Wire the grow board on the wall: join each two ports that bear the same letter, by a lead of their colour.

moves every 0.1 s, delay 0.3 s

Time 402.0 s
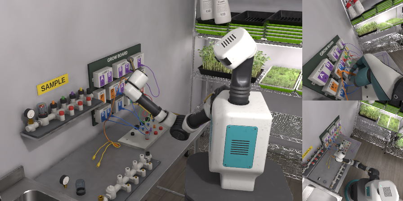C524 R473650642435549558567500574000t515536624i516557625m506545562r490543556l478542551e540685584

R524538490498502498500
R523538491496501496500
R523539491495501495500
R523539491494501495500
R522539491494500494500
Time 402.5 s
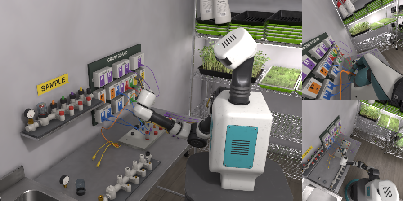C524 R486671637441550563573500569000t515536624i516557625m506545562r490543556l478542551e560694583

R522538492493499493500
R521538493492499492500
R520537494491499492500
R517532494491498492500
R514526495493498493500
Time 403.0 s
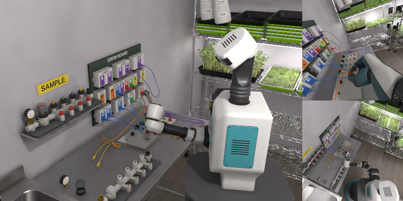C524 R499692633446562557573500568000t515536624i516557625m506545562r490543556l478542551e578695583

R509517496495499495500
R506511497496500496500
R502504498
hold
hold
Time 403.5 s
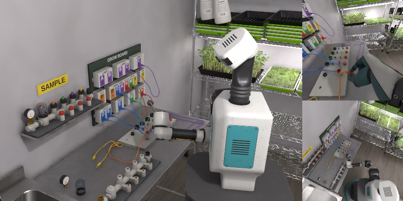C524 R508709631454575547571500570000t515536624i516557625m506545562r490543556l478542551e588693584

hold
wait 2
R498499499
R497499499
hold
hold
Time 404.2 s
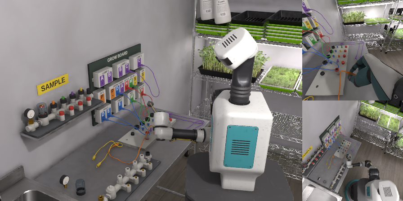C524 R508710631455577546571500570000t515536624i516557625m506545562r490543556l478542551e588693584

hold
R496495499501500501500
R492490498502499502500
R485482496503499503500
R478474495504499504500
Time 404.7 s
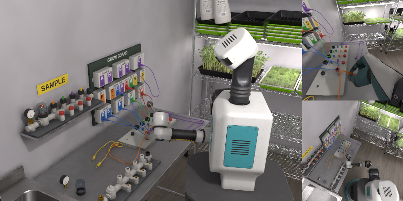C524 R508710631455577546571500570000t515536624i516557625m506545562r490543556l478542551e588693584

R472465494505499505500
R469459492506499506500
R468455490506498506500
R468456489505498506500
R467457488504497505500
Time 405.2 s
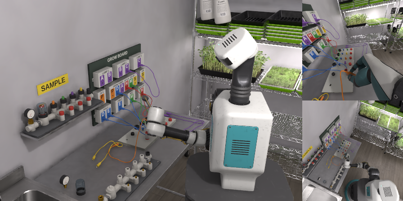C524 R497698629449570550570500571000t515536624i516557625m506545562r490543556l478542551e578697580

R466458487504496505500
R466459486503494505500
R466460485502493504500
R466460484502492503500
R467460483503492503500
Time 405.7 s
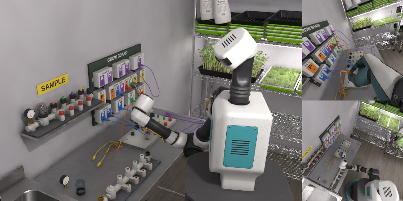C524 R480676623440561551566501575000t515536624i516557625m506545562r490543556l478542551e552700569

R467459482503491504500
R469460482502491503500
R470459481502490503500
R470459479502489503500
R471459477502489503500
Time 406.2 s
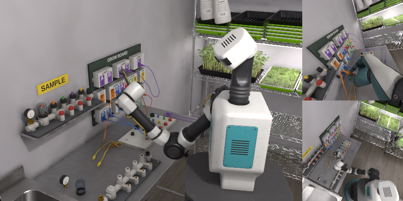C524 R461655615430556544554502584000t515536624i516557625m506545562r490543556l478542551e529693558

R471459476502489504500
R473460476502489504500
R475458476502488504500
R478455476502489504500
R481453478502490504500
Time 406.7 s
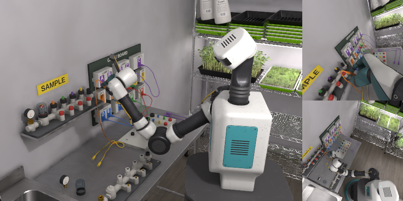C524 R445635603420551531537502593000t515536624i516557625m506545562r490543556l478542551e512680549

R486451481501491504500
R491450484501492504500
R496454486501493504500
R499460489501495504500
R500471492501497503500
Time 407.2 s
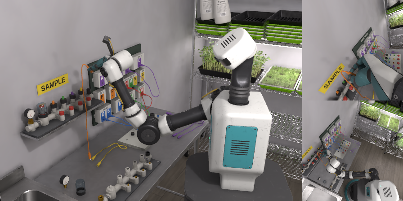C524 R434611592412545517520501598000t515536624i516557625m506545562r490543556l478542551e501664542

R501481495501498501500
R501491497
hold
R501499499500500501500
hold
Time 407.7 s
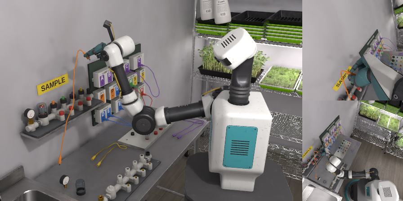C524 R433596588410541512513500599000t515536624i516557625m506545562r490543556l478542551e496652541

hold
hold
hold
hold
hold
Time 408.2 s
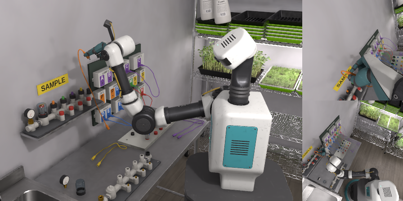C524 R433596589409541512513500599000t515536624i516557625m506545562r490543556l478542551e496651541

hold
hold
hold
hold
hold
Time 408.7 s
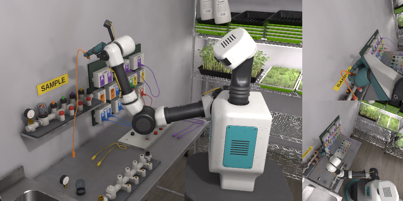C524 R433596588409541512513500599000t515536624i516557625m506545562r490543556l478542551e496651541

hold
hold
hold
hold
hold
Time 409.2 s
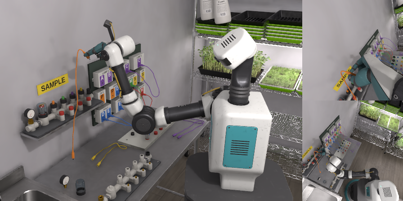C524 R433596588409541512513500599000t515536624i516557625m506545562r490543556l478542551e496651541

hold
hold
hold
hold
hold
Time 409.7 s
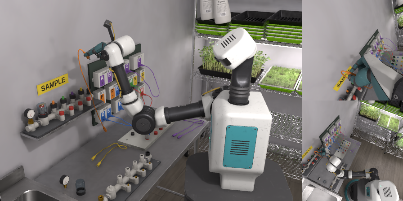C524 R433596589409541512513500599000t515536624i516557625m506545562r490543556l478542551e496651541

hold
hold
hold
hold
hold
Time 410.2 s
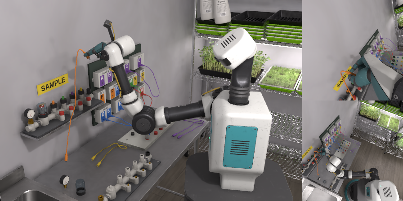C524 R433596588409541512513500599000t515536624i516557625m506545562r490543556l478542551e496651541

hold
hold
hold
hold
hold
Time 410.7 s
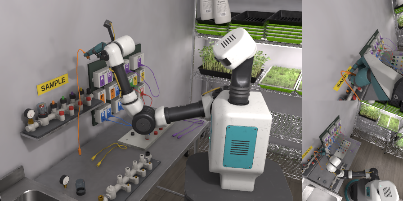C524 R433596588409541512513500599000t515536624i516557625m506545562r490543556l478542551e496651541

Rt503519493i505477489
hold
hold
hold
hold
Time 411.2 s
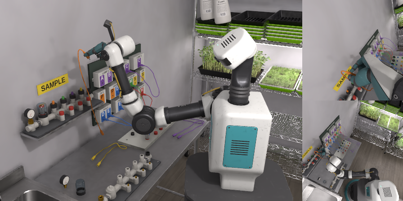C524 R433596589409541512513500599000t515536624i516557625m506545562r490543556l478542551e496651541

hold
Rt503521492i504479490
hold
hold
hold
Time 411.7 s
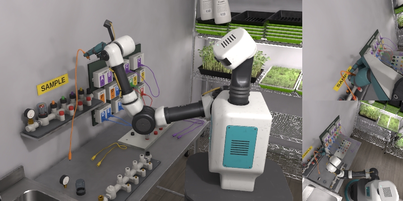C524 R433596588409541512513500599000t515535624i516556625m506545562r490543556l478542551e496651541

hold
hold
hold
hold
hold
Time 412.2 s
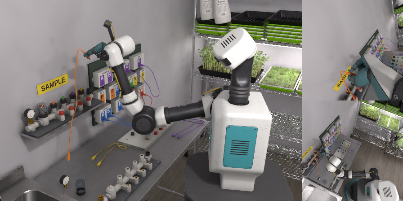C524 R433596588409541512513500599000t515535624i517556625m506545562r490543556l478542551e496651541

hold
hold
hold
hold
hold
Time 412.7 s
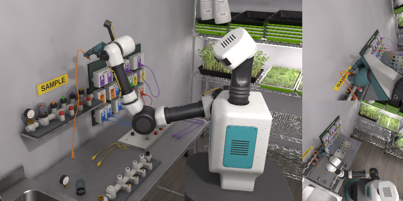C524 R433596588409541512513500599000t515535624i517556625m506545562r490543556l478542551e496651541

hold
hold
Rt505521492
hold
hold
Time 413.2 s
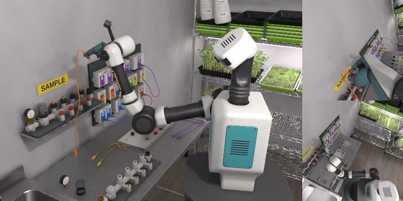C524 R433596588409541512513500599000t515535624i517556625m506545562r490543556l478542551e496651541

hold
hold
hold
hold
hold
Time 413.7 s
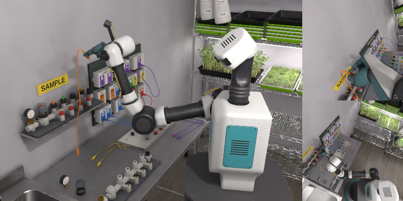C524 R433596588409541512513500599000t516535624i517556625m506545562r490543556l478542551e496651541

hold
hold
hold
hold
hold
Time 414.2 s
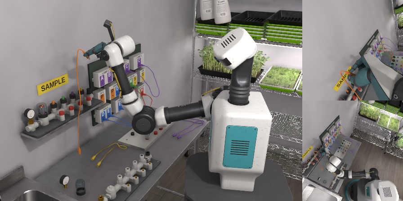C524 R433596588409541512513500599000t516535624i517556625m506545562r490543556l478542551e496651541

hold
hold
hold
hold
hold
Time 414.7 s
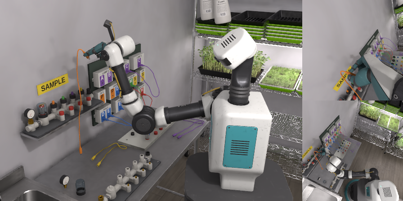C524 R433596588409541512513500599000t516535624i517556625m506545562r490543556l478542551e496651541

hold
hold
hold
hold
hold
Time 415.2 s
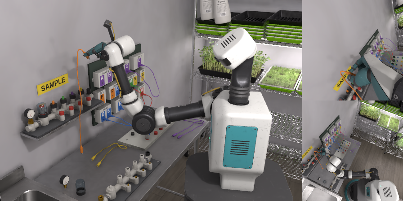C524 R433596588409541512513500599000t516535624i517556625m506545562r490543556l478542551e496651541

hold
hold
hold
hold
hold
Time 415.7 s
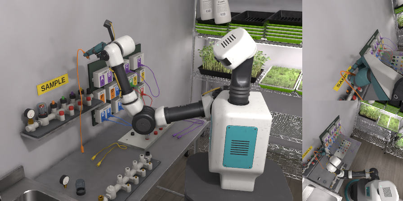C524 R433596588409541512513500599000t516535624i517556625m506545562r490543556l478542551e496651541

hold
hold
hold
hold
hold
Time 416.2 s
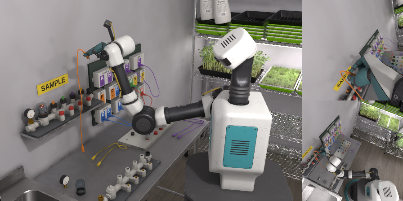C524 R433596588409541512513500599000t516535624i517556625m506545562r490543556l478542551e496651541

hold
hold
hold
hold
hold
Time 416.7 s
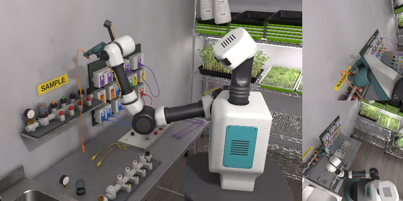C524 R433596588409541512513500599000t516535624i517556625m506545562r490543556l478542551e496651541

hold
hold
Rt505522491i503480491
R502498497
R503500494500499499500
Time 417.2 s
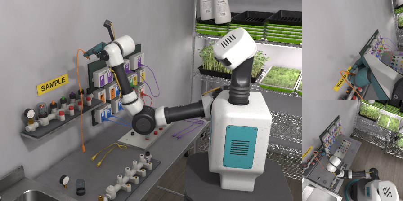C524 R433596588409541512513500599000t516535624i517556625m506545562r490543556l478542551e496651541

R504503490t502522491
R507507483500498498500
R511511476500498496500
R516517471500497494500t500521492
R519524469500496493500
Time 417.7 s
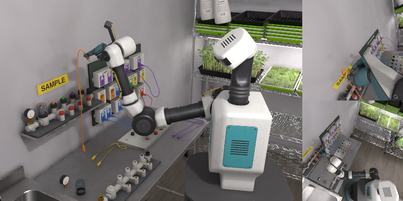C524 R434597586410542511512500599000t519536624i516556625m506545562r490543556l478542551e496652539

R518532474499497493500
R516538483499499492500
R515539499499503493500
R516537512498506494500
R519534523498511496500
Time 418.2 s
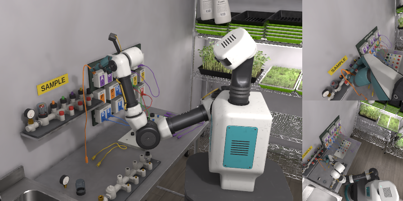C524 R442611573414551506507500600000t518536624i516556625m506545562r490543556l478542551e499660526

R521528528499514497500
R523524530499515498500
R524523531499515499500
R523524531500515500500t500521492
R521525530500514500500
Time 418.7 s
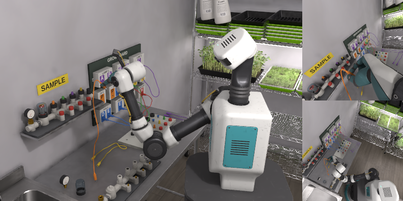C524 R451629583421559518523501597000t518536624i516556625m506545562r490543556l478542551e506674529

R521526530500513500500
R521527530500513501500
R522528530500513501500
R522527529501512501500
R523527529501511501500
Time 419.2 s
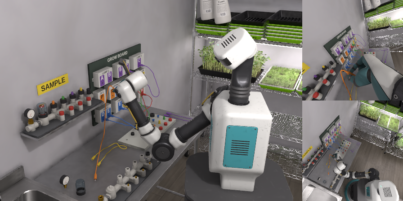C524 R463644601428559537547502588000t516536624i516556625m506545562r490543556l478542551e516685543

R524526528501510501500
R525526527501509500500
R526528526502509500500
R527529523502508500500
R527532520501506499500
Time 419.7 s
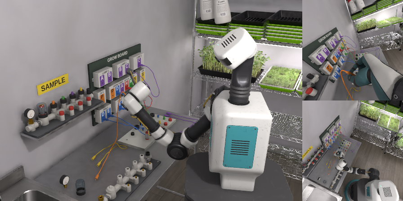C524 R474659617436557551563502577000t516536624i516556625m506545562r490543556l478542551e533695560

R526534516499504498500
R525536513498503497500
R523538509496502496500t501521492
R522540506495501495500
R522540503494501494500
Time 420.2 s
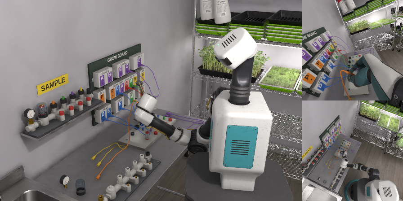C524 R488676629443557559572500570000t516536624i516556625m506545562r490543556l478542551e557698575

R522540501493500493500
R521540499491499491500
R521540497490499490500
R520540497489499489500
R519541496487498487500
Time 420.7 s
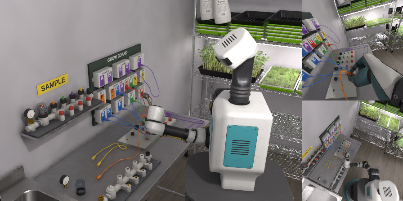C524 R500698632450568553572500569000t515536624i516556625m506545562r490543556l478542551e578696582

R518540496486498486500
R518540496485499485500
R518540496484499484500
R517539496485499485500
R513533496489500489500
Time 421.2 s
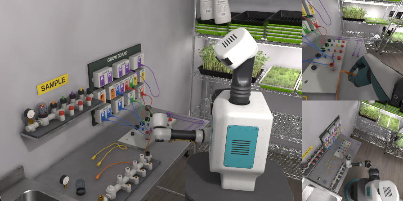C524 R512721630466587535570500571000t515536624i516556625m506545562r490543556l478542551e587693584

R508528497492500493500
R503518498496500496500
R501511498
R500505499
hold
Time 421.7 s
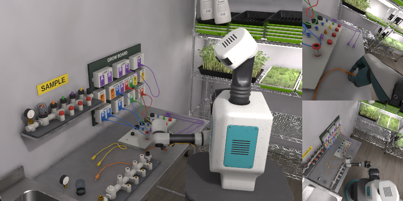C524 R519740628484598515570500572000t515536624i516556625m506545562r490543556l478542551e587695582

hold
hold
hold
hold
Rt502515494i503485494
Rt501505499i501496499
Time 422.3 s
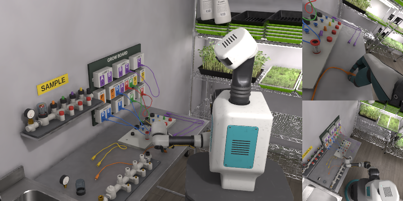C524 R520742628485598515570500571000t515536624i516556625m506545562r490543556l478542551e586696581

Rt500499500i500501500
Rt500497500i499503500
R499499499t500495500i499505500m500500501
Rt499491500i498509500m500500502r500500503l500499501
Rt500493500i499508500m500499507r500499504l501498505
Ri499505500m500499505r500497507l500498504
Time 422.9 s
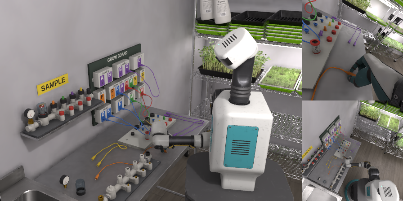C524 R520742628485598515570500571003t515534624i517559625m506545562r490543556l478542551e586696581

Ri500501500m500499507r500498504l501498504
Rt500501500m500500505r500500502l501498503
R499498499t500501500m500500505r500500502
R499496499l500500502
R500492499r500500502
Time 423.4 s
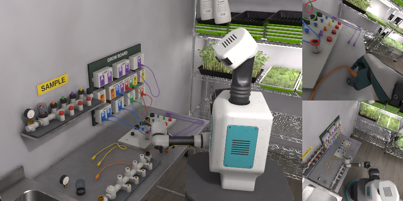C524 R520742628485598515570500571015t515525624i515568625m506543569r490541562l478539555e586696580

R500486499r500500502
R500478499l500501501
R500468499r500499501
R500460500
R500459501
